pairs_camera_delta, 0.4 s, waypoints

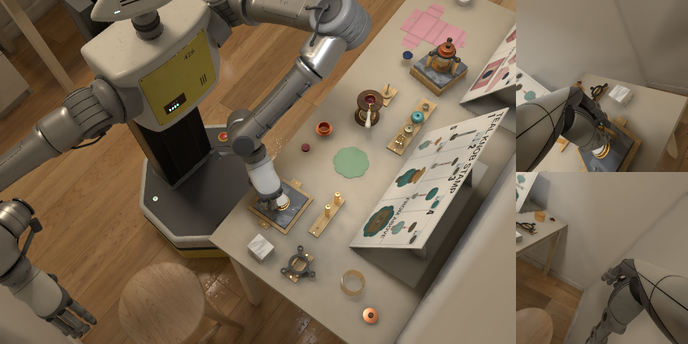R -401 283 1079, 8 44 90, 71 60 -36, 104, tips 9 -10 133, 25 112 135, 7 113 135, -11 113 131. L 18 74 1335, 9 44 90, -47 -77 42, 3, tips 17 -38 134, 26 -58 135, 7 -58 135, -11 -46 60. Base. Camera 1301, -8 -44 -89

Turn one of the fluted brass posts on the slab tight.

R: position x=-1 y=+1 z=+0 rotation rx=-0.1 ry=+0.0 rz=+0.0 | L: position x=+0 y=+0 z=+0 rotation rx=+0.1 ry=+0.4 rz=+1.5 grip=+4 thumb thumb_x=+0 thumb_y=+1 thumb_z=+0 index index_x=+0 index_y=-2 index_z=+0 middle middle_x=+0 middle_y=-3 middle_z=+0 ring ring_x=+0 ring_y=+1 ring_z=+1 | base forward=+0 left=+0 turn_left=+0.0
